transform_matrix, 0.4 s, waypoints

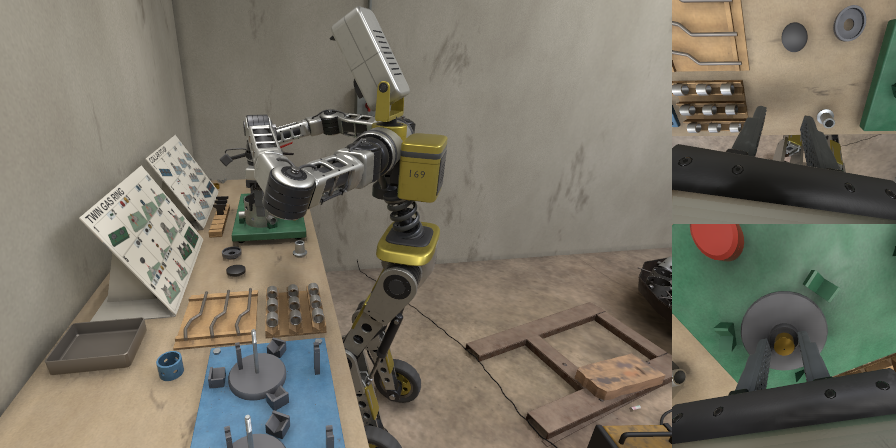R 568 -130 71, 0 0 -100, -25 97 0, 33. L 290 310 205, 0 0 -100, 28 -96 0, 42. Base. Camera -228 1124 571, 33 -86 -40, -93 -36 1
right matrix: -0.967 -0.255 -0.004 0.568 -0.255 0.967 0.000 -0.130 0.004 0.001 -1.000 0.071; gripper: 0.033
left matrix: 0.961 0.275 0.004 0.290 0.275 -0.961 0.002 0.310 0.004 -0.001 -1.000 0.205; gripper: 0.042
base: 0.000 0.000 0.000

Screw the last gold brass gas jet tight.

right matrix: -0.427 -0.904 -0.002 0.568 -0.904 0.427 -0.004 -0.130 0.005 0.000 -1.000 0.071
left matrix: 0.961 0.275 0.003 0.290 0.275 -0.961 0.002 0.310 0.004 -0.001 -1.000 0.205
